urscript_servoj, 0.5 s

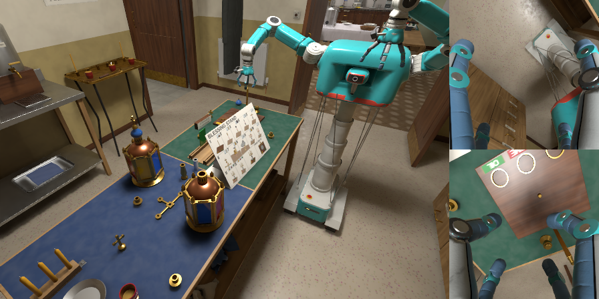R joints 63 121 -81 109 -72 71 -19, 274 -601 1083, -1 -1 -100, -95 -31 1, 67, tips 0 -40 123, 40 0 123, 0 40 123, -40 0 123. L joints 114 35 -58 74 -67 116 -17, 414 67 1359, 0 0 -100, 0 -100 0, 126, tips 0 73 123, 73 0 123, 0 -73 123, -73 0 123. Torso joints 539. Base. Camera 1582 4 1645, -69 -41 -60, -50 86 -1
servoj([1.0928, 2.1184, -1.4068, 1.8993, -1.2513, 1.2366, -0.3271]) # right
rq_move(119) # right
set_thumb([0.000, -0.040, 0.123]) # right
set_index([0.040, 0.000, 0.123]) # right
set_middle([0.000, 0.040, 0.123]) # right
set_ring([-0.040, 0.000, 0.123]) # right
servoj([1.9955, 0.6117, -1.0176, 1.2851, -1.1675, 2.0226, -0.3004]) # left
rq_move(0) # left
set_thumb([0.000, 0.073, 0.123]) # left
set_index([0.073, 0.000, 0.123]) # left
set_middle([0.000, -0.073, 0.123]) # left
set_ring([-0.073, 0.000, 0.123]) # left
set_torso([0.539])
set_base([0.000, 0.000, 0.0000])

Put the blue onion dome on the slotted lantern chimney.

servoj([1.0928, 2.1157, -1.4059, 1.8977, -1.2522, 1.2383, -0.3257]) # right
rq_move(118) # right
set_thumb([0.000, -0.041, 0.123]) # right
servoj([1.9951, 0.6107, -1.0184, 1.2814, -1.1688, 2.0230, -0.3036]) # left
set_base([-0.105, 0.000, 0.0000])
